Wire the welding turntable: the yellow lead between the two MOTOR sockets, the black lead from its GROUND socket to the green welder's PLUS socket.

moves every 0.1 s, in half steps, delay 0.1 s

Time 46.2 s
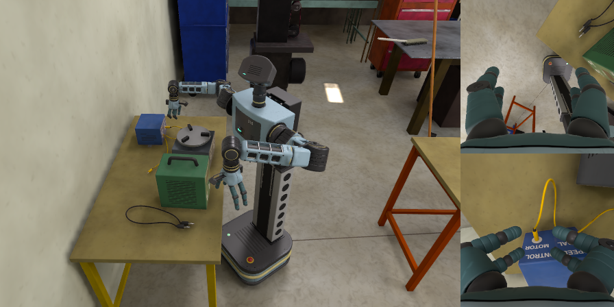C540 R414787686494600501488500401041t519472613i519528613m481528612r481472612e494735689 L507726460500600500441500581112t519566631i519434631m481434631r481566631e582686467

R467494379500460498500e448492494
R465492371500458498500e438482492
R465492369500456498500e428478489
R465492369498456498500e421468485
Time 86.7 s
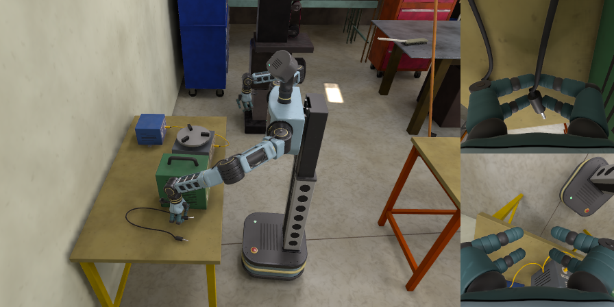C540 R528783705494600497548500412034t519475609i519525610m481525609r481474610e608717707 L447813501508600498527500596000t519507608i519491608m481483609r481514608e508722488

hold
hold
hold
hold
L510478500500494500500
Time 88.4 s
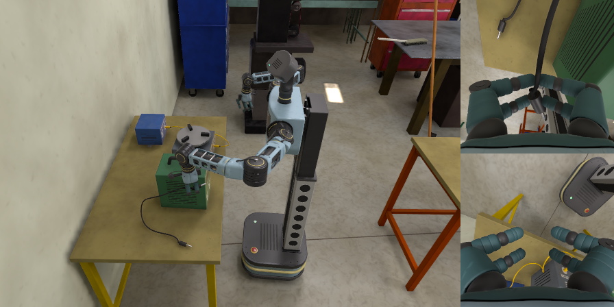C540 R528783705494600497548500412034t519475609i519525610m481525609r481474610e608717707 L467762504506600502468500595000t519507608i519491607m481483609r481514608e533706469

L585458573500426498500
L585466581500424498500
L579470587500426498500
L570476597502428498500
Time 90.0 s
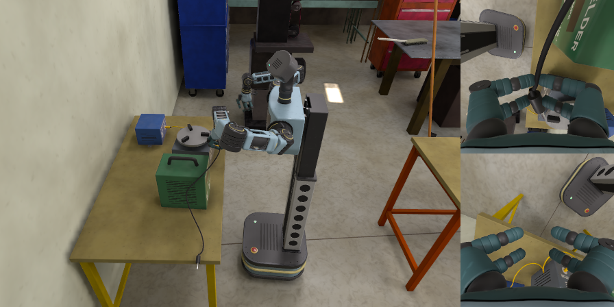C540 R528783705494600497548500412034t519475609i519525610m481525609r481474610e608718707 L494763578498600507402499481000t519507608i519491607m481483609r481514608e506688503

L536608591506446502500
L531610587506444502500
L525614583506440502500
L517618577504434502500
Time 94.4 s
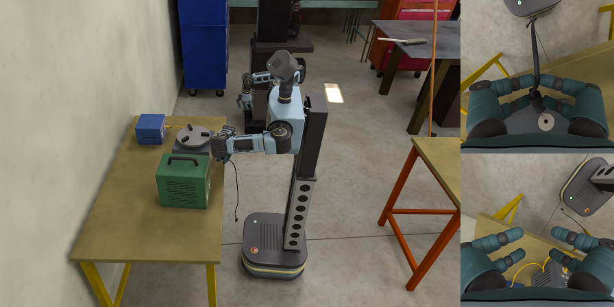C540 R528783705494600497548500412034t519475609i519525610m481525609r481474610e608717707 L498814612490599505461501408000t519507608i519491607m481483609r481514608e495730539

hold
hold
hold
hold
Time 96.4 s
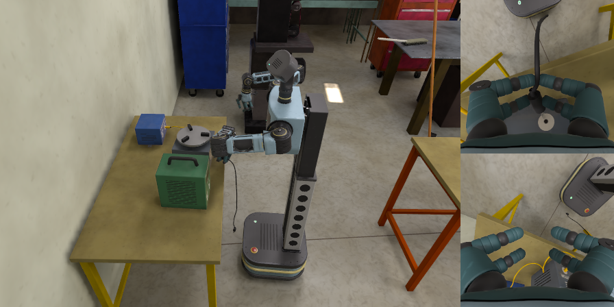C540 R528783705494600497548500412034t519475609i519525610m481525609r481474610e608717707 L498814612490599505461501408000t519507608i519491607m481483609r481514608e495730539

hold
hold
hold
hold
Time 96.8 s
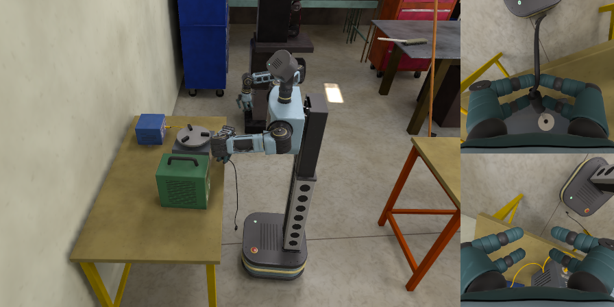C540 R528783705494600497548500412034t519475609i519525610m481525609r481474610e608717707 L498814612490599505461501408000t519507608i519491607m481483609r481514608e495730539

hold
hold
hold
hold
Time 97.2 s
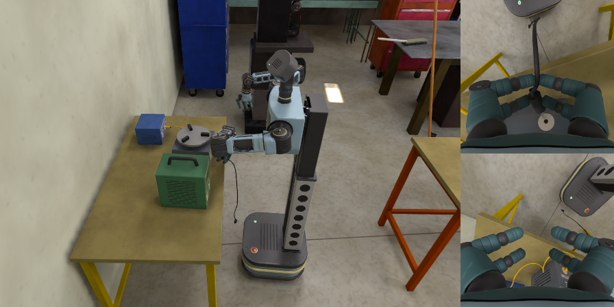C540 R528783705494600497548500412034t519475609i519525610m481525609r481474610e608717707 L498814612490599505461501408000t519507608i519491607m481483609r481514608e495730539

hold
hold
hold
hold
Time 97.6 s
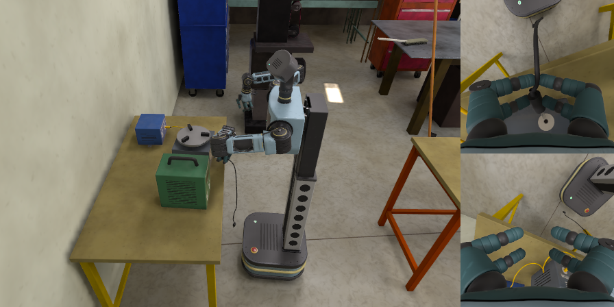C540 R528783705494600497548500412034t519475609i519525610m481525609r481474610e608717707 L498814612490599505461501408000t519507608i519491607m481483609r481514608e495730539

hold
hold
hold
hold
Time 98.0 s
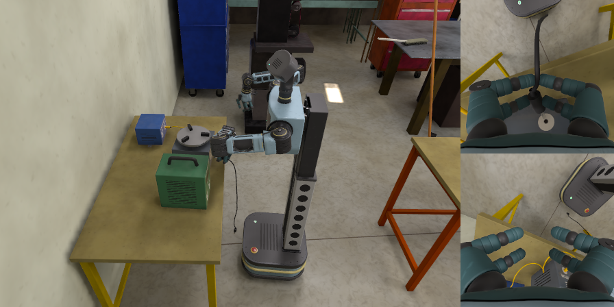C540 R528783705494600497548500412034t519475609i519525610m481525609r481474610e608717707 L498814612490599505461501408000t519507608i519491607m481483609r481514608e495730539

hold
hold
hold
hold
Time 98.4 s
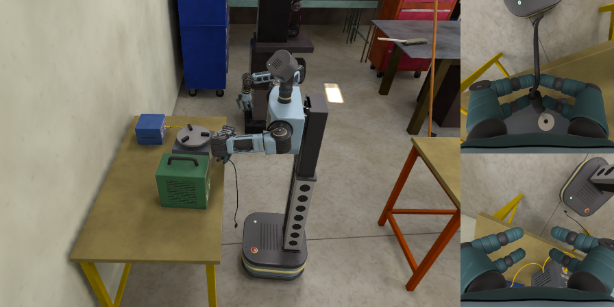C540 R528783705494600497548500412034t519475609i519525610m481525609r481474610e608717707 L498814612490599505461501408000t519507608i519491607m481483609r481514608e495730539

hold
hold
hold
hold
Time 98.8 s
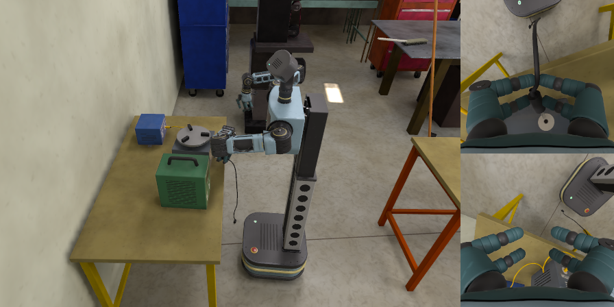C540 R528783705494600497548500412034t519475609i519525610m481525609r481474610e608717707 L498814612490599505461501408000t519507608i519491607m481483609r481514608e495730539

hold
hold
hold
hold
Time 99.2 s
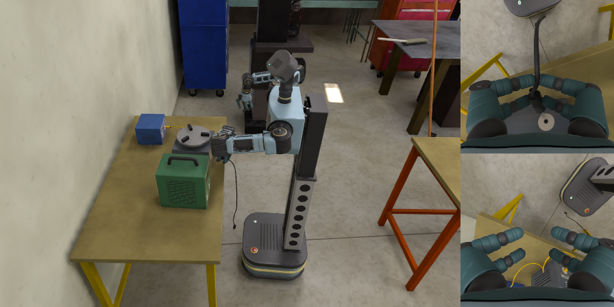C540 R528783705494600497548500412034t519475609i519525610m481525609r481474610e608717707 L498814612490599505461501408000t519507608i519491607m481483609r481514608e495730539

hold
hold
hold
hold
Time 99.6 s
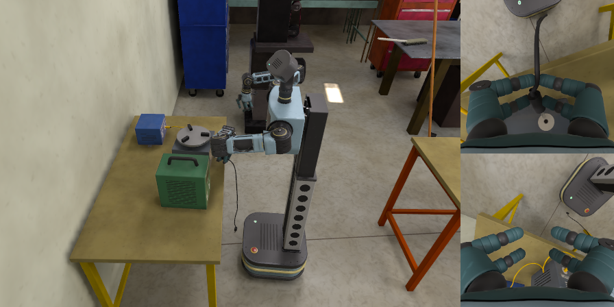C540 R528783705494600497548500412034t519475609i519525610m481525609r481474610e608717707 L498814612490599505461501408000t519507608i519492607m481483609r481514608e495730539

hold
hold
hold
hold
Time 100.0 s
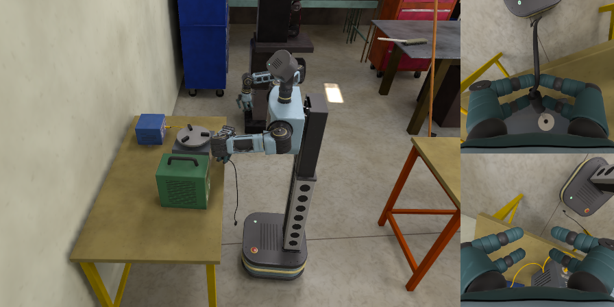C540 R528783705494600497548500412034t519475609i519525610m481525609r481474610e608717707 L498814612490599505461501408000t519507608i519492607m481483609r481514608e495730539

hold
hold
hold
hold
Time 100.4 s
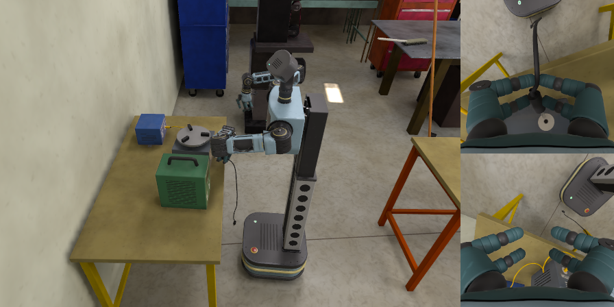C540 R528783705494600497548500412034t519475609i519525610m481525609r481474610e608717707 L498814612490599505461501408000t519507608i519492607m481483609r481514608e495730539

hold
hold
hold
hold
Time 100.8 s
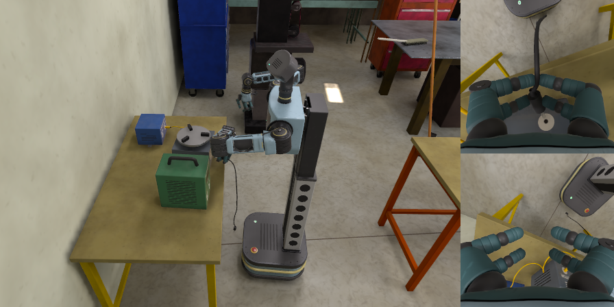C540 R528783705494600497548500412034t519475609i519525610m481525609r481474610e608717707 L498814612490599505461501408000t519507608i519492607m481483609r481514608e495730539

hold
hold
hold
hold
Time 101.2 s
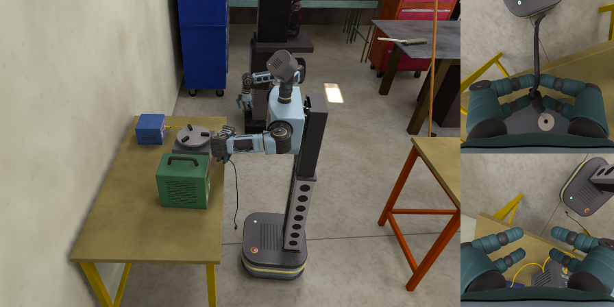C540 R528783705494600497548500412034t519475609i519525610m481525609r481474610e608717707 L498814612490599505461501408000t519507608i519492607m481483609r481514608e495730539

hold
hold
hold
hold
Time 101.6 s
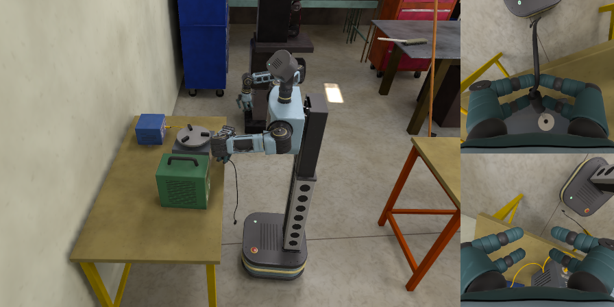C540 R528783705494600497548500412034t519475609i519525610m481525609r481474610e608717707 L498814612490599505461501408000t519507608i519492607m481483609r481514608e495730539

hold
hold
hold
hold
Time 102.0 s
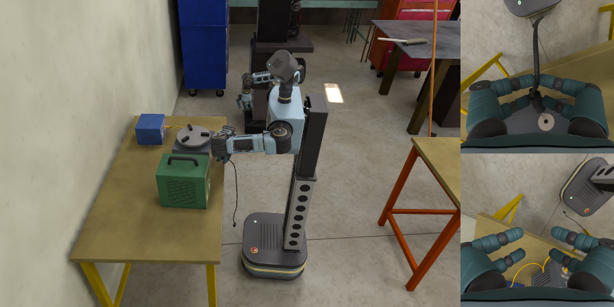C540 R528783705494600497548500412034t519475609i519525610m481525609r481474610e608717707 L498814612490599505461501408000t519507608i519492607m481483609r481514608e495730539

hold
hold
hold
hold
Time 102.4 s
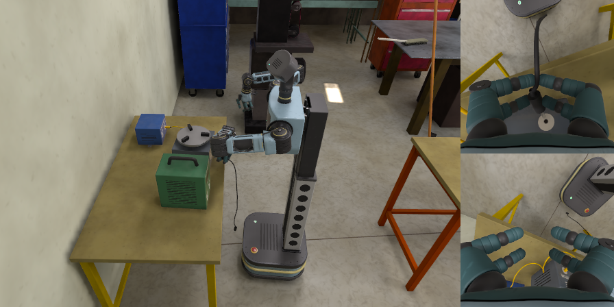C540 R528783705494600497548500412034t519475609i519525610m481525609r481474610e608717707 L498814612490599505461501408000t519507608i519492607m481483609r481514608e495730539

hold
hold
hold
hold
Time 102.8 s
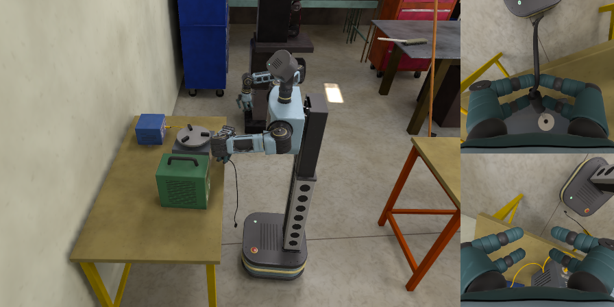C540 R528783705494600497548500412034t519475609i519525610m481525609r481474610e608717707 L498814612490599505461501408000t519507608i519492607m481483609r481514608e495730539

hold
hold
hold
hold
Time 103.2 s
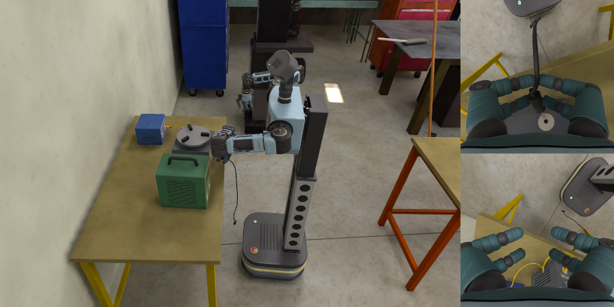C540 R528783705494600497548500412034t519475609i519525610m481525609r481474610e608717707 L498814612490599505461501408000t519507608i519492607m481483609r481514608e495730539

hold
hold
hold
hold
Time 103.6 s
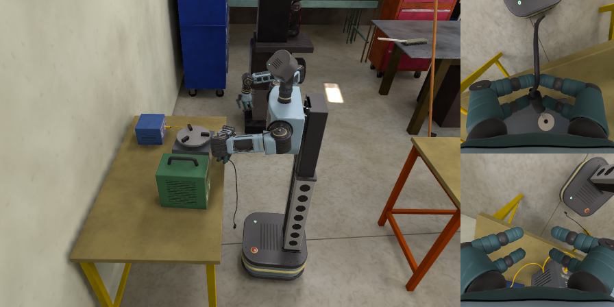C540 R528783705494600497548500412034t519475609i519525610m481525609r481474610e608717707 L498814612490599505461501408000t519507608i519492607m481483609r481514608e495730539

hold
hold
hold
hold
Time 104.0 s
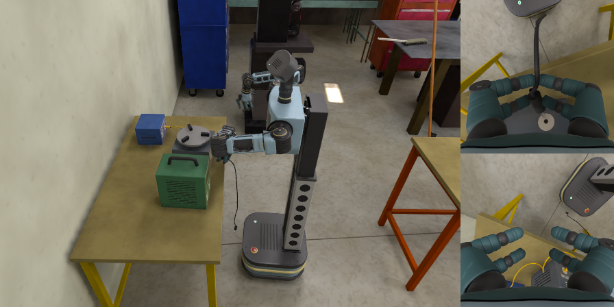C540 R528783705494600497548500412034t519475609i519525610m481525609r481474610e608717707 L498814612490599505461501408000t519507608i519492607m481483609r481514608e495730539

hold
hold
hold
hold
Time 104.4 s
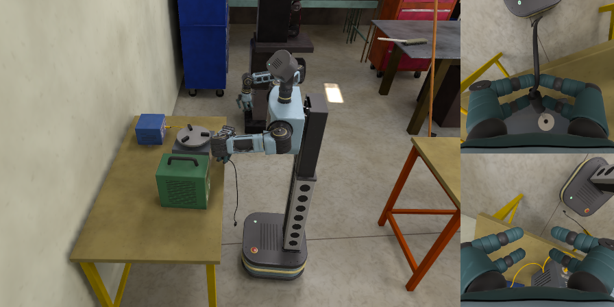C540 R528783705494600497548500412034t519475609i519525610m481525609r481474610e608717707 L498814612490599505461501408000t519507608i519492607m481483609r481514608e495730539

hold
hold
hold
hold
